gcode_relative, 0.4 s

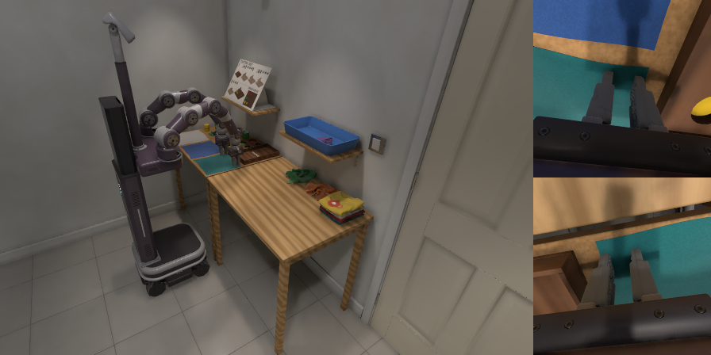R 517 -75 14, 1 3 -100, -100 0 -1, 23. L 519 119 14, 0 -4 -100, 100 -1 0, 23. Base. Camera -309 -1673 951, 48 72 -50, 83 -55 2

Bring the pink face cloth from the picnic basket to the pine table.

T1 G91 G1 X-3.9 Y0.2 Z-0.1 A0.1 B0.2 C0.0 S13.7
T2 G91 G1 X-4.5 Y-0.1 Z-0.2 A0.0 B0.2 C0.0 S13.8
